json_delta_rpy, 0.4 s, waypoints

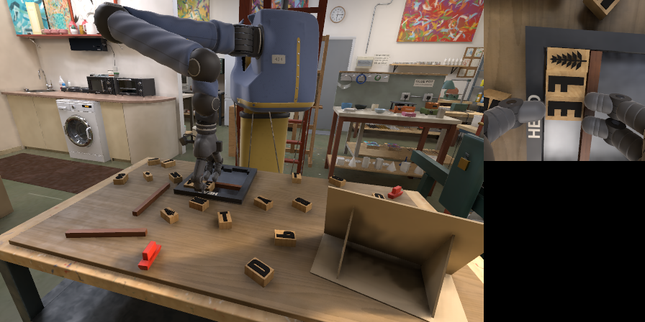R 634 -464 920, -4 -1 -100, -88 47 3, 43, tips 0 -33 159, 15 32 160, -15 32 160. Base. Camera 1319 -522 1266, -90 23 -36, 24 97 3

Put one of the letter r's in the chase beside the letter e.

{"arm": {"position": {"x": 10.4, "y": 14.3, "z": 17.6}, "rotation": {"roll": 0.2, "pitch": -0.7, "yaw": 0.0}, "thumb": {"thumb_x": 0.0, "thumb_y": -0.2, "thumb_z": 0.1}, "index": {"index_x": 0.0, "index_y": 0.3, "index_z": -0.1}, "middle": {"middle_x": 0.0, "middle_y": 0.3, "middle_z": -0.1}}, "base": {"forward": 0.1, "left": 0.1, "turn_left": 0.0}}
